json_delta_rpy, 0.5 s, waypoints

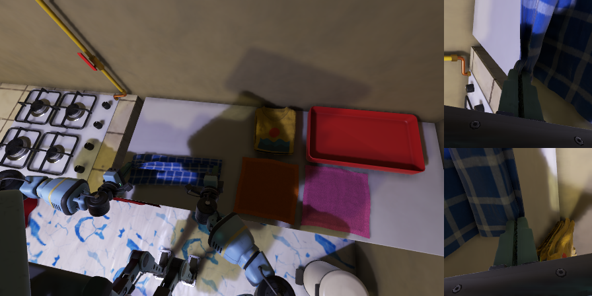R 568 -308 71, 84 5 -54, 54 3 84, 2. L 531 87 68, 83 4 -55, -55 -2 -83, 3. Base. Camera 370 -456 898, 33 15 -93, 16 -98 -11

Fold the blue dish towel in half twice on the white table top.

{"right": {"position": {"x": -3.5, "y": 0.3, "z": -2.4}, "rotation": {"roll": 0.4, "pitch": -8.8, "yaw": 0.0}, "grip": 0.03}, "left": {"position": {"x": -4.6, "y": 0.0, "z": -1.2}, "rotation": {"roll": 0.2, "pitch": -9.1, "yaw": 0.2}, "grip": 0.03}, "base": {"forward": 0.1, "left": -0.1, "turn_left": 0.0}}
